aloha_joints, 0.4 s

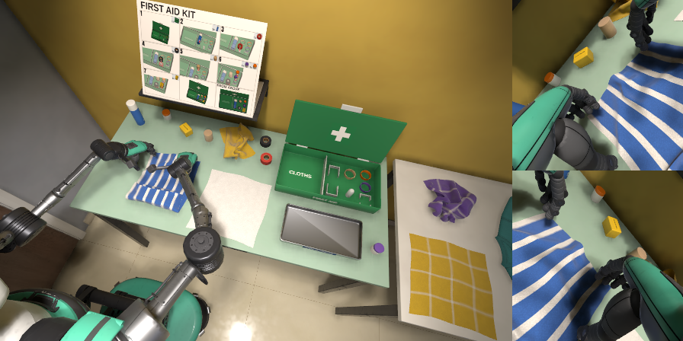R joints 85 27 -98 68 67 -43 33, 651 -92 52, -2 0 -100, 94 33 -2, 75, tips 15 2 124, 21 92 126, 4 92 126, -13 92 122, -28 94 108. L joints 50 13 -34 70 27 -68 8, 648 91 56, -2 1 -100, -95 32 2, 75, tips 15 -2 124, 21 -92 125, 4 -92 125, -13 -92 122, -27 -91 109. Torso joints 270. Base. Camera 195 -456 1019, 48 7 -87, 23 -97 5
[0.880, 0.219, -0.592, 1.217, 0.476, -1.183, 0.145, 0.78, 0.015, -0.002, 0.124, 0.021, -0.092, 0.125, 0.004, -0.092, 0.125, -0.013, -0.092, 0.122, -0.027, -0.091, 0.109, 1.489, 0.475, -1.709, 1.186, 1.169, -0.746, 0.573, 0.78, 0.015, 0.002, 0.124, 0.021, 0.092, 0.126, 0.004, 0.092, 0.126, -0.013, 0.092, 0.122, -0.028, 0.094, 0.108, 0.270, 0.000, 0.000, 0.000]

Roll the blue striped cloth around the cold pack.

[0.910, 0.181, -0.608, 1.083, 0.460, -1.063, 0.134, 0.78, 0.015, -0.002, 0.124, 0.021, -0.092, 0.125, 0.004, -0.092, 0.125, -0.013, -0.092, 0.122, -0.027, -0.093, 0.108, 1.441, 0.395, -1.697, 1.033, 1.160, -0.672, 0.543, 0.78, 0.015, 0.002, 0.124, 0.021, 0.092, 0.126, 0.004, 0.092, 0.126, -0.013, 0.092, 0.122, -0.027, 0.093, 0.108, 0.270, 0.000, 0.000, 0.000]
